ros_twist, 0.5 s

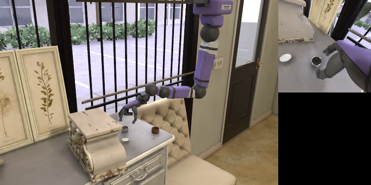R 490 -208 63, 37 16 -91, 58 -81 9, 63, tips 15 9 122, 23 88 123, 6 87 123, -9 31 79, -18 32 70. Base. Camera 1373 820 703, -65 -68 -32, -72 69 0

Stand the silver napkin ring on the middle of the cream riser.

twist: {linear: {x: 0.044, y: 0.010, z: -0.075}, angular: {x: 0.00, y: 0.00, z: 0.00}}
gripper: {position: 0.057}
thumb: {thumb_x: 0.000, thumb_y: -0.001, thumb_z: -0.001}
index: {index_x: 0.000, index_y: -0.003, index_z: 0.000}
middle: {middle_x: 0.002, middle_y: 0.000, middle_z: 0.000}
ring: {ring_x: 0.000, ring_y: 0.000, ring_z: 0.000}
little: {little_x: 0.000, little_y: 0.000, little_z: 0.000}
cmd_vel: {linear: {x: 0.000, y: 0.000}, angular: {z: 0.000}}
